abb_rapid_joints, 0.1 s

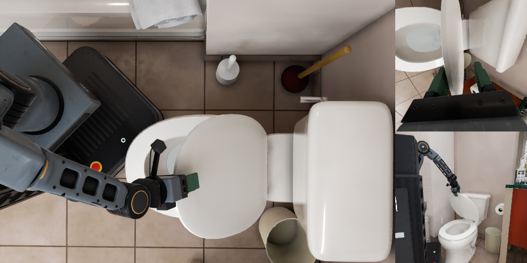R joints 80 15 125 63 27 -7, 209 -418 817, 47 -34 -82, 65 -50 58, 52. Torso joints 349. Camera 334 -364 1730, -2 1 -100, 71 -70 -2
MoveAbsJ [80.2,15.2,125.1,62.8,26.9,-7.1], vmax, fine, tool0;
g_MoveTo 52.4;
Set_torso [349.4];

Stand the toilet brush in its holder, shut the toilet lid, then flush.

MoveAbsJ [85.2,16.5,132.5,77.2,27.5,-29.0], vmax, fine, tool0;
g_MoveTo 52.2;
